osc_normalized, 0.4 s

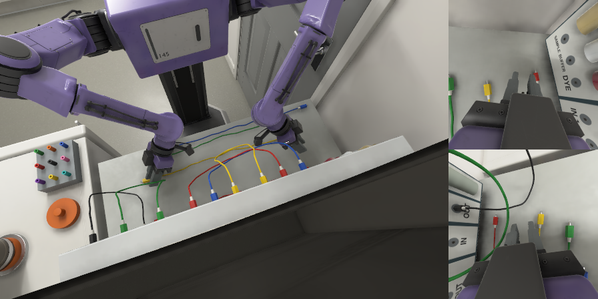R 473 -225 63, 36 -54 -76, -93 -21 -29, 22. L 535 278 72, 41 56 -72, 90 -35 25, 22. Base. Camera 717 -67 776, -34 13 -93, 34 94 0

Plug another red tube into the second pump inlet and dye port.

[0.496, -0.053, -0.026, -0.044, 0.053, -0.263, 0.52, 0.244, -0.010, -0.062, -0.054, -0.065, 0.373, 0.52, 0.000, 0.000, 0.000]
